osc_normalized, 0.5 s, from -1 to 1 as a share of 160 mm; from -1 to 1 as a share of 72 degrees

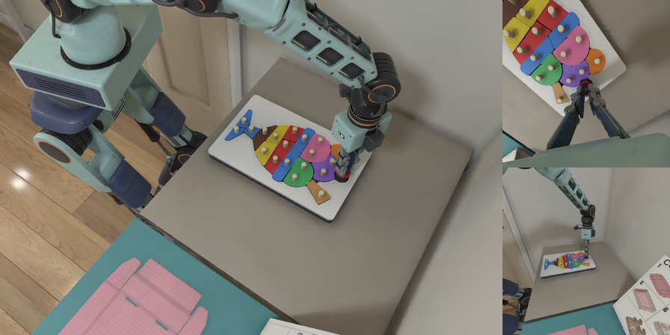R 612 -18 822, 0 0 -100, 64 76 0, 10. Base. Camera 563 -558 1634, -16 49 -86, 95 31 0

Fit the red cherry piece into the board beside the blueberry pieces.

[0.000, 0.012, -0.087, -0.001, -0.003, -0.005, 1.00, 0.000, 0.000, 0.000]
